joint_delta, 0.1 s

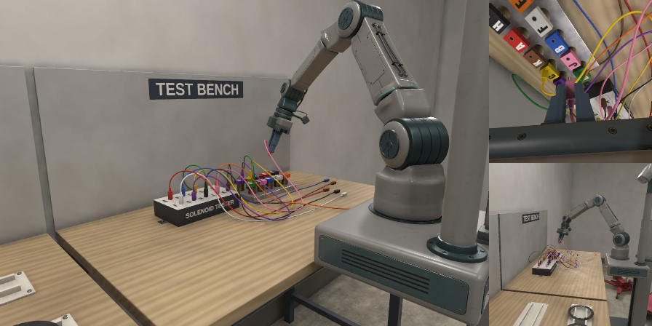R joints 32 32 13 96 17 47 -92, 603 -145 183, 23 27 -94, -86 51 -7, 11. Torso joints 559. Base. Camera -201 786 377, 70 -69 -20, -70 -71 -1

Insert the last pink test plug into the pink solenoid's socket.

R546561552497580460452489
